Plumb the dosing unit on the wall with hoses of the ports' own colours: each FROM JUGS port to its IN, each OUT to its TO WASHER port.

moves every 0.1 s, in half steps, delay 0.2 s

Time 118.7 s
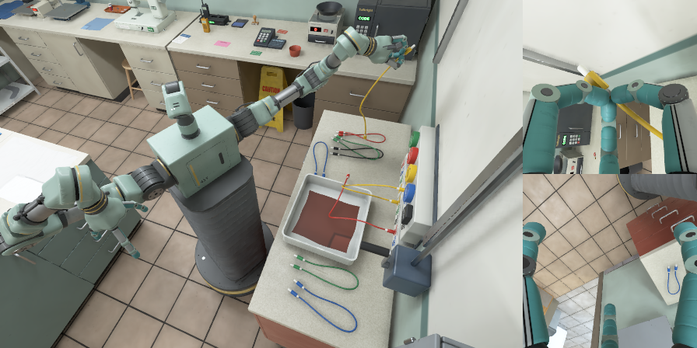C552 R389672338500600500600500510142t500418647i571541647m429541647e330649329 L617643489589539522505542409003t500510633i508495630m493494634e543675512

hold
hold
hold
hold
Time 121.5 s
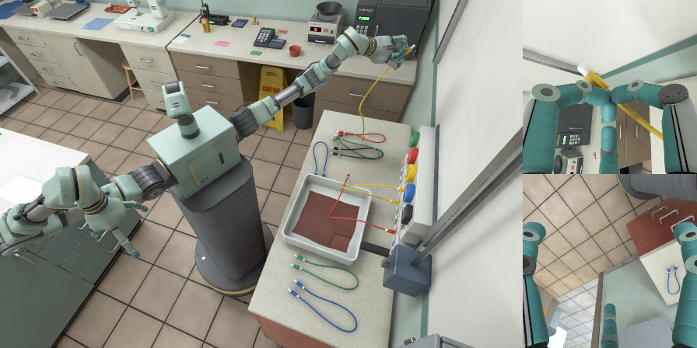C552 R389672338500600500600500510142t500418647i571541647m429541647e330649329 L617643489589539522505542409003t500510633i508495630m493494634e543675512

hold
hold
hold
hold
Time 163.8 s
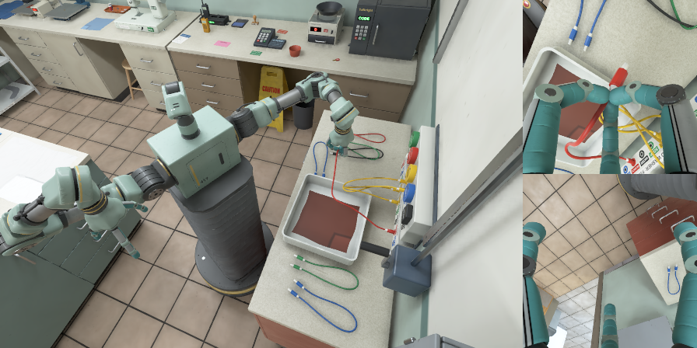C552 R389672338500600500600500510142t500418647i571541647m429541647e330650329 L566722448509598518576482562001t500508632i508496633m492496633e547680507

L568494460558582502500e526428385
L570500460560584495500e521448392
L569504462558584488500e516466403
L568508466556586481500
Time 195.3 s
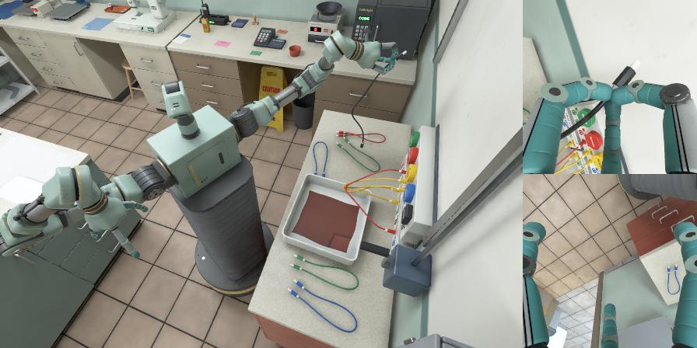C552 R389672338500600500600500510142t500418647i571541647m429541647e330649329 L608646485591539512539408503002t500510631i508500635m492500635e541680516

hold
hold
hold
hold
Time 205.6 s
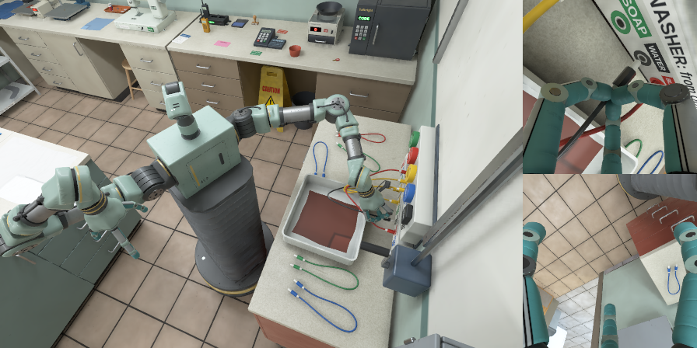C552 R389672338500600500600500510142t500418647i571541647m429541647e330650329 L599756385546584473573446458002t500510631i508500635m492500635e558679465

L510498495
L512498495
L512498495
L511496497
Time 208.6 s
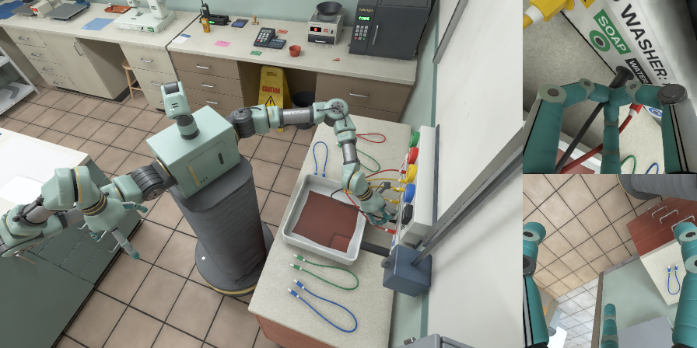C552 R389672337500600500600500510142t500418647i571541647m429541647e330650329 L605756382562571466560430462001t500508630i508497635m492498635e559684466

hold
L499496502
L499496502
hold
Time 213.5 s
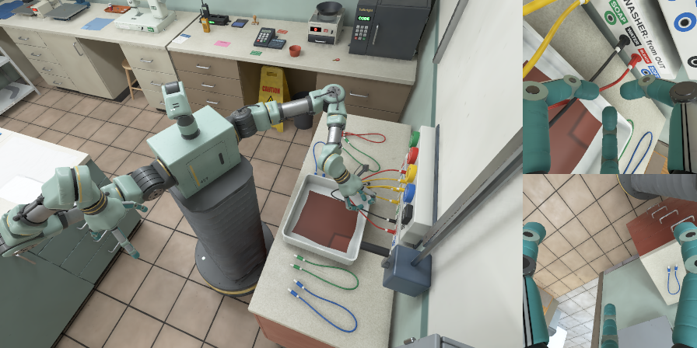C552 R389672338500600500600500510142t500418647i571541647m429541647e330650329 L582739392562570466560429463026t500521633i518489632m482489632e557677479

hold
hold
hold
B502496500
B507487501
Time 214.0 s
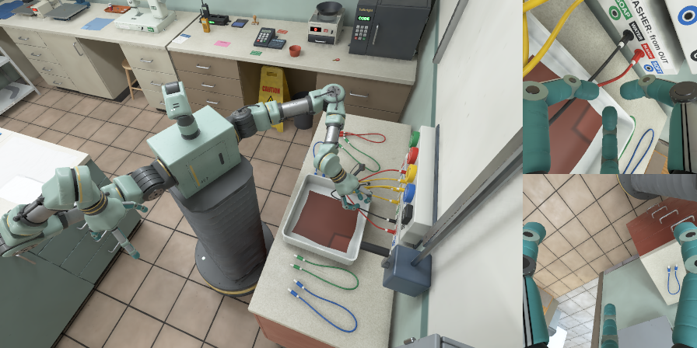C552 R389672338500600500600500510142t500418647i571541647m429541647e330650329 L580739393562571466560429463026t500521633i518489632m482489632e556677480

B514473502
B521461502
B526451502
B528446502
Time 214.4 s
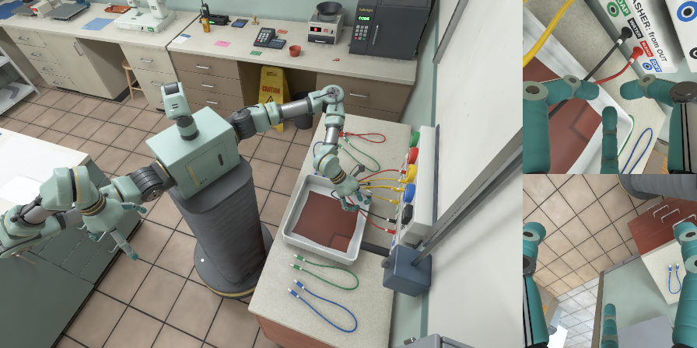C552 R388671335500600499599500510142t500418647i571541647m429541647e328650324 L579739390562571466560429463026t500521633i518489632m482489632e554677474

B529445503
B527449503
B523456502
B517466502
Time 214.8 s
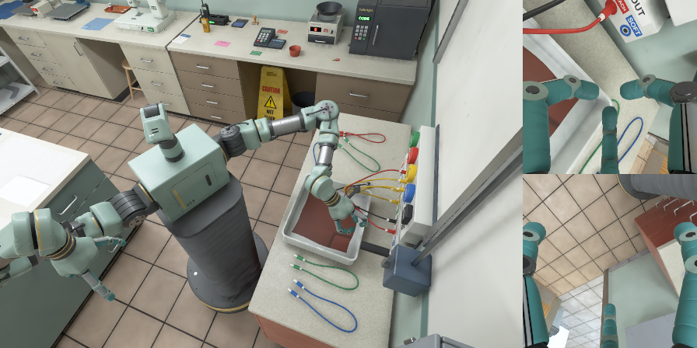C552 R379672308500600501599499511142t500418647i571541647m429541647e320650301 L569739365563571467560429463026t500521633i518489632m482489632e545677452

B511479501
hold
hold
hold
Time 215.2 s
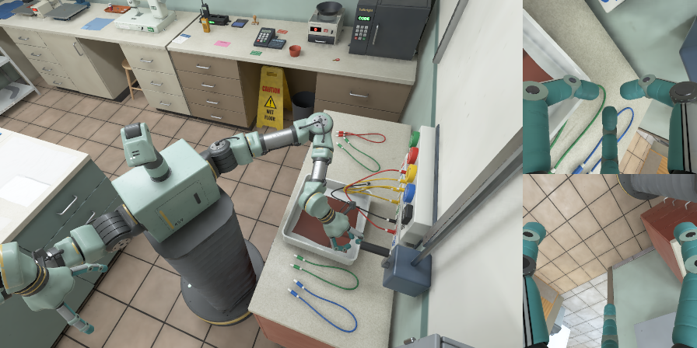C552 R373672293500600500599499511142t500418647i571541647m429541647e315649284 L563739351563571468561429463026t500521633i518489632m482489632e538678439

hold
hold
hold
hold
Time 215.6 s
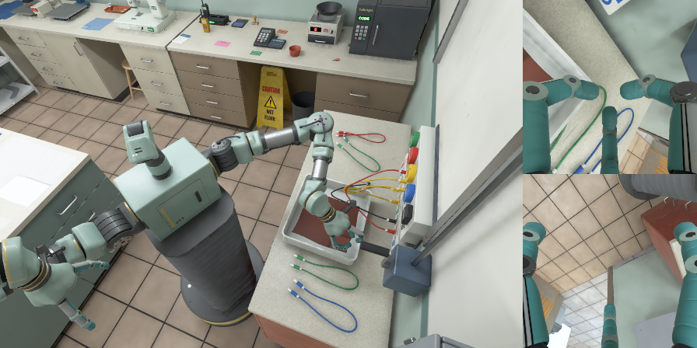C552 R374671295500600499599500511142t500418647i571541647m429541647e314649285 L564739353563571467561429464026t500521633i518489632m482489632e539678439

hold
hold
hold
hold
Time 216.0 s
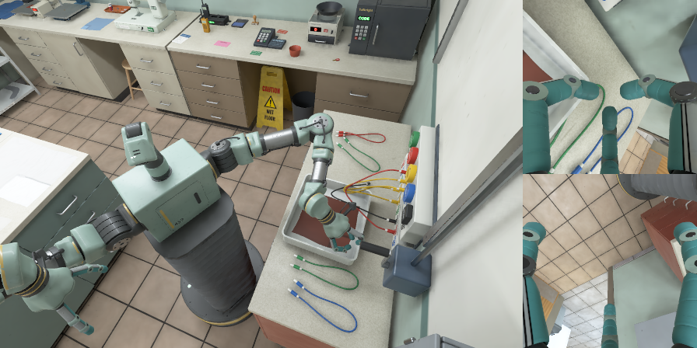C552 R373672293500600500599500511142t500418647i571541647m429541647e314650284 L564739351563571467561429463026t500521633i518489632m482489632e539677438

hold
hold
L491502495498494506500
L484508491497484512500
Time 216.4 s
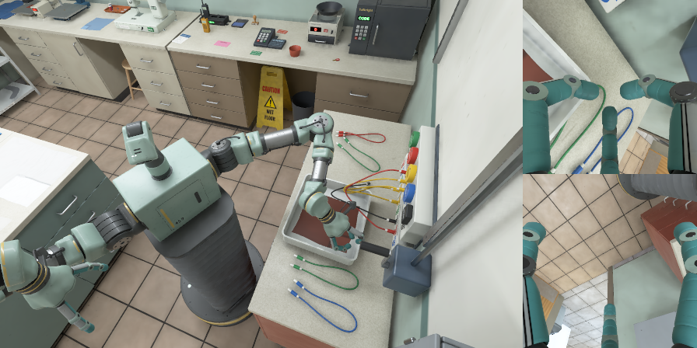C552 R373672294500600500599500511142t500418647i571541647m429541647e314650284 L564739352563571467561429464026t500521633i518489632m482489632e539677438

L470520481491468522500
L458530471489452532500
L447538460485434544500
L439538453485420550500
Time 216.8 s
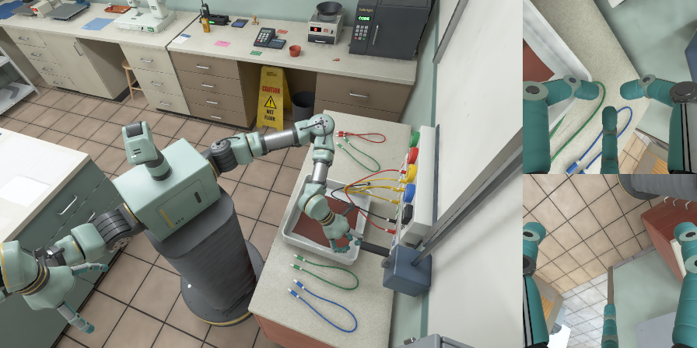C552 R373672294500600500599500511142t500418647i571541647m429541647e314650284 L562740351561573470567432469026t500521633i518489632m482489632e539677435

L432534447487410550500
L428530446490404547500
L426522445493400544500e477468364
L425516445497398539500
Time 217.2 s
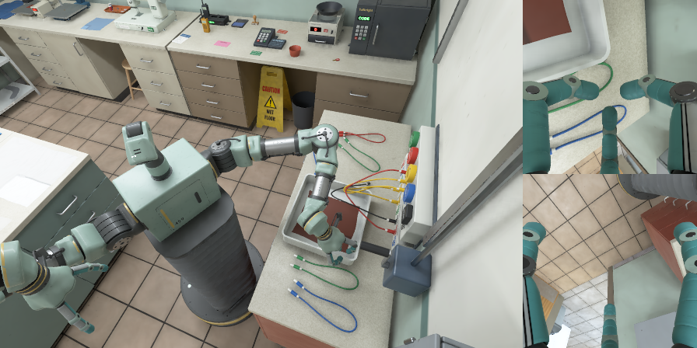C552 R373672294500600500599500511142t500418647i571541647m429541647e314650284 L555746345552584483585448499026t500521633i518489632m482489632e540674417

L423512442503396534500
L423512442506394529500
L423512442512392524500
L425512443517392520500e443512373
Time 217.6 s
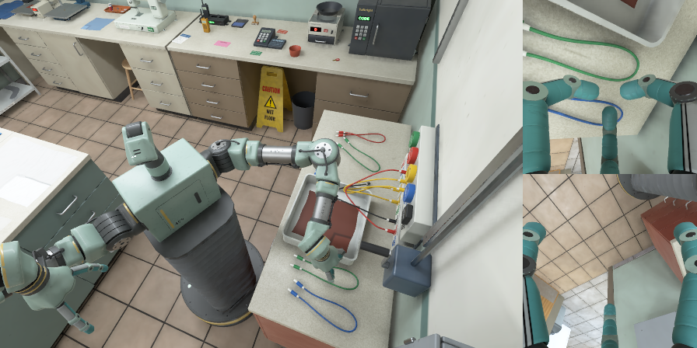C552 R373672294500600500599500511142t500418647i571541647m429541647e314650284 L541751335531595507579471554026t500521633i518489632m482489632e536669396

L426518445523394513500e445542382
L430526448528396510500e445570388
L435538452532398505500e444596394
L443550458537400502500e437616400
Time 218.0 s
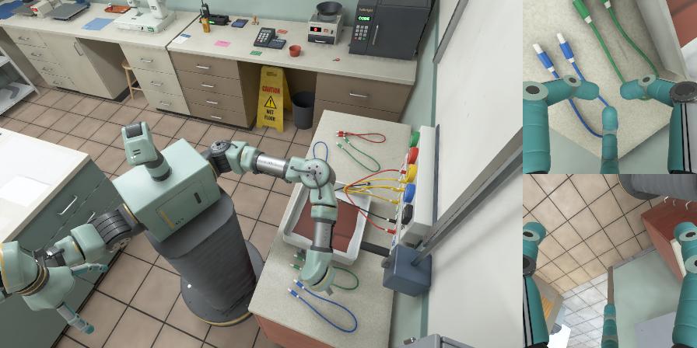C552 R373672294500600500599500511142t500418647i571541647m429541647e314650285 L529754326509596527538472588026t500521633i518489632m482489632e528670376

L452560465538410499500e427622408
L462566474534422497500e423624415
L473562484528442496500e424608434
L484554491520460495500e428592446
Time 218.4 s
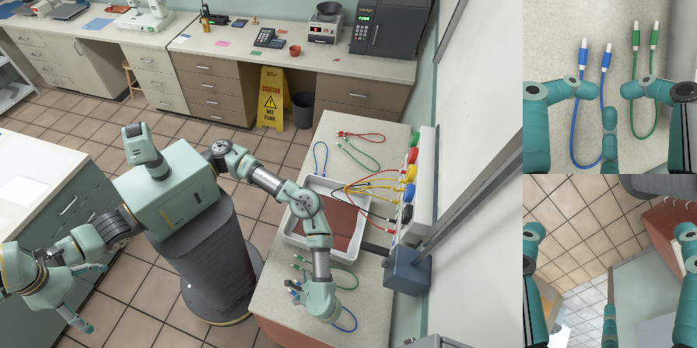C552 R373672294500600500599500511142t500418647i571541647m429541647e314650284 L519761319487589544489454588026t500521633i518489632m482489632e519686360

L492540500513476498500e442568464
L495526503e459548476
L498512506
hold
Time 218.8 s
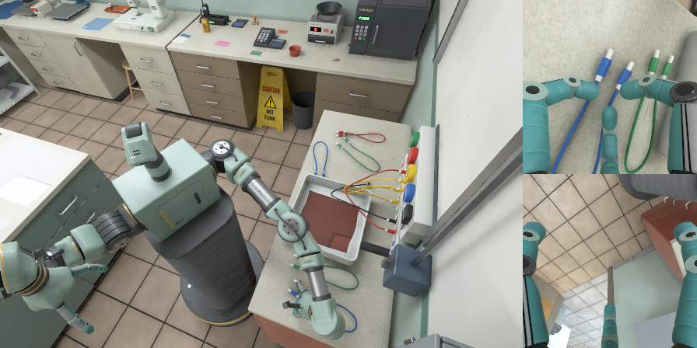C552 R373672293500600500599500511142t500418647i571541647m429541647e314650284 L515770316475582551465443575026t500521633i518489632m482489632e508701351

hold
hold
hold
hold
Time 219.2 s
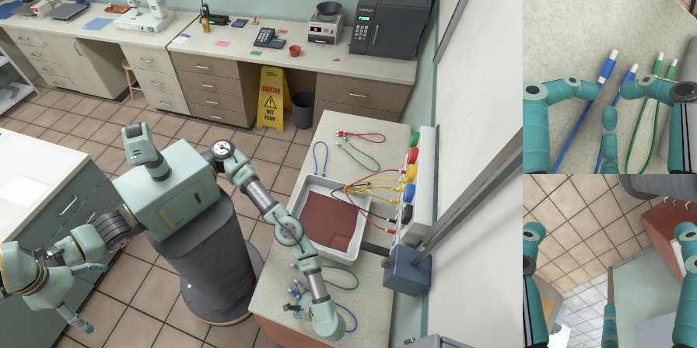C552 R373672294500600500599500511142t500418647i571541647m429541647e314650285 L515772316474582551464442573026t500521633i518489632m482489632e506704350

hold
L498496508
L497496510
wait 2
L500498506
hold
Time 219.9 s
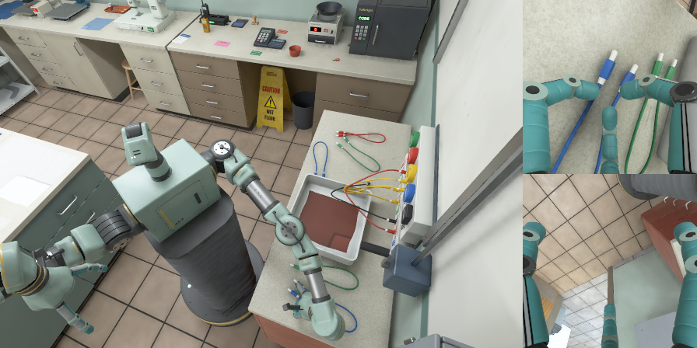C552 R373672294500600500599500511142t500418647i571541647m429541647e314650285 L514772316474582551464443573026t500521633i518489632m482489632e507703350

hold
L498498508t500499499i499501499m501501499
L497502510t500496498i495503498m505503498
L497504512t500499499i499501499m501501499
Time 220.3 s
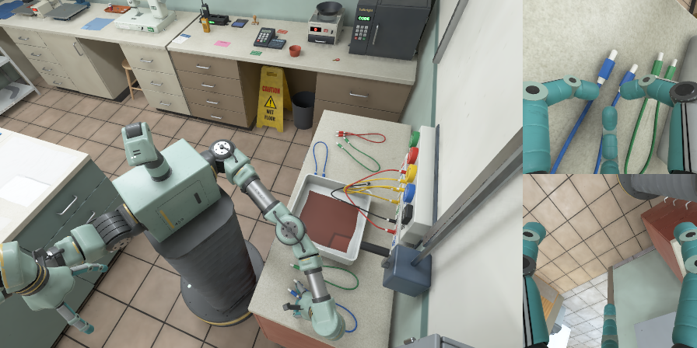C552 R373672294500600500599500511142t500418647i571541647m429541647e314650285 L515772316474582551464443573026t500521633i518489632m482489632e507703350

L497506512t500497499i496503498m504503498
L495508511t500500501i500500501m501500500
L495510511501498498500t500497499i496502498m504502498e499516504
L494510513t500501501i501499502m498499502
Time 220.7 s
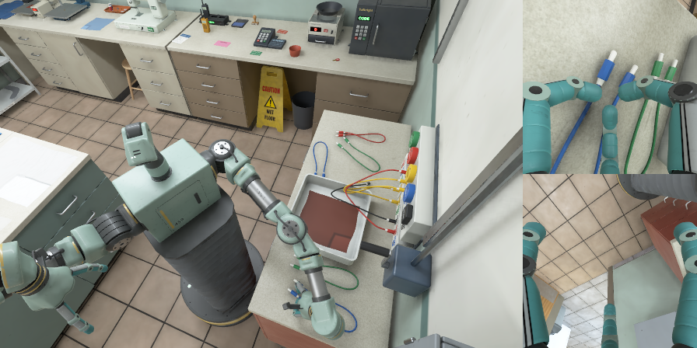C552 R373672294500600500599500511142t500418647i571541647m429541647e314650285 L514773317474582551464443573020t500519631i516491631m485491631e508703351

L494510513
L497508512
L497510510
L498510506
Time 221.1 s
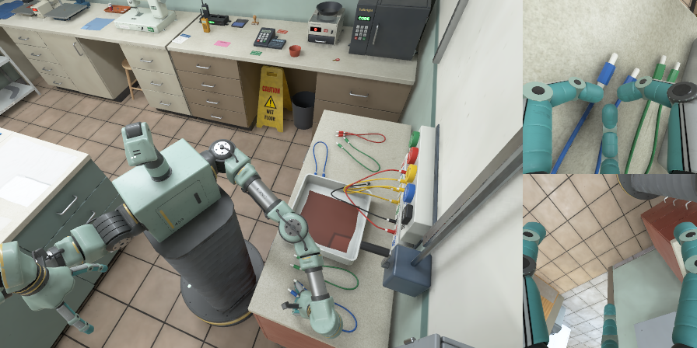C552 R373672294500600500599500511142t500418647i571541647m429541647e314650285 L514775318474582551463442573019t500518632i515491632m485492632e510705353

L498512506e487522496
L499512504e483524493
L498512506
L499510504
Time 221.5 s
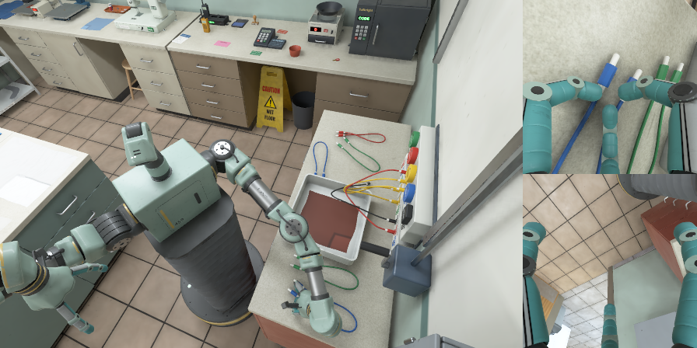C552 R373672294500600500599500511142t500418647i571541647m429541647e314650284 L513777319474582551463443573021t500519632i516491632m484491632e510706353

L499512504
L499510504
L498510506
L498496506
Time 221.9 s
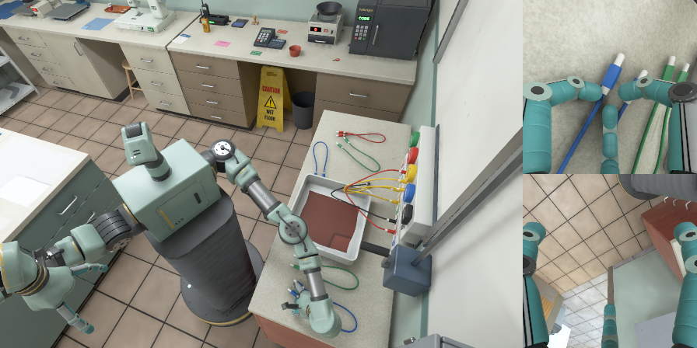C552 R373672294500600500599500511142t500418647i571541647m429541647e314650284 L513779319474582551463442573021t500519632i516491632m484491632e508709353

hold
hold
hold
hold
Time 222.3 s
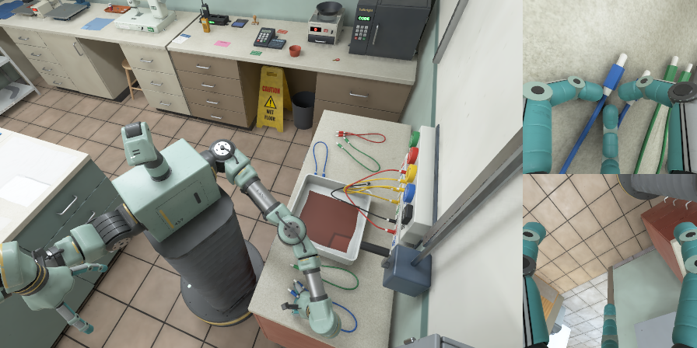C552 R373672294500600500599500511142t500418647i571541647m429541647e314650284 L513780319474582551463443573021t500519632i515491632m484491632e508710353

Li501499500
hold
L499498504500482500500i501499501
L497498503500458500500e507512510
L497498503500454500500
L499498504500466500500i500499500
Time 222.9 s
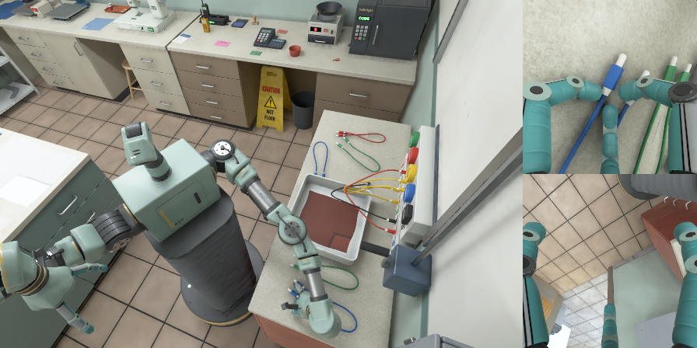C552 R373672294500600500599500511142t500418647i571541647m429541647e314650284 L513780319474582551462443572021t500519632i516491632m484491632e508709353

hold
Li499499500
hold
hold
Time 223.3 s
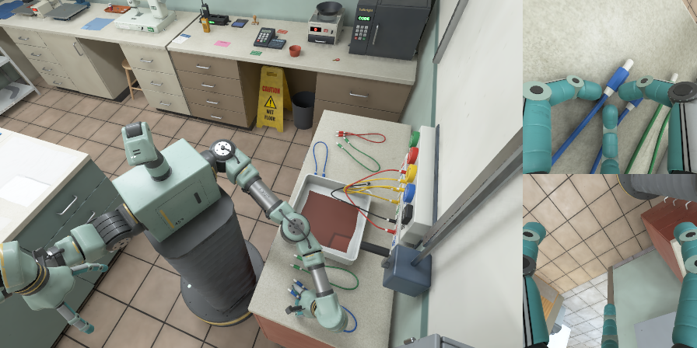C552 R373672294500600500599500511142t500418647i571541647m429541647e314650284 L513780318464582545448443563021t500519632i517491633m484491632e510711355

L498500506499476502500t500495500i495502500m504502500e511512518
L498502508498454501500
L498504508498454501500t500495500i495502500m504502500
L498504506t500501500i495503500m504502500
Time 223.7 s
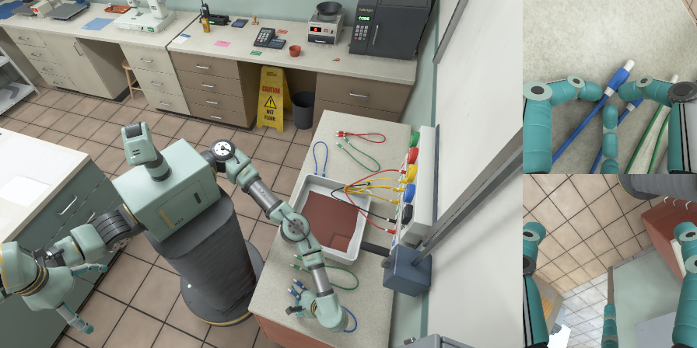C552 R373672293500600500599500511142t500418647i571541647m429541647e314650284 L513780318463582544446443562019t500518633i515492633m485491633e511711356

L497506503i496503500m504502500
L497508503i495503499m504502500
Li495503500m504502500
L494504505t500500501i495503499m505502500
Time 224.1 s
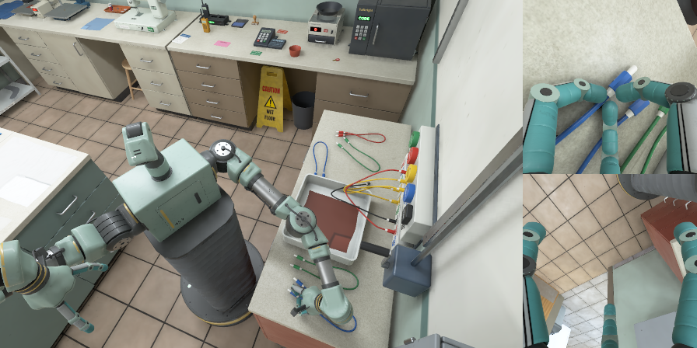C552 R373672294500600500599500511142t500418647i571541647m429541647e314650285 L513780318454582534435443550011t500517632i510494633m490494633e516712361

L496500507t500500501i494503499
L496494507t500498500i496501497m503501498
L496480507t500496498i493503494m506502495
L498462506t500495498m507502495
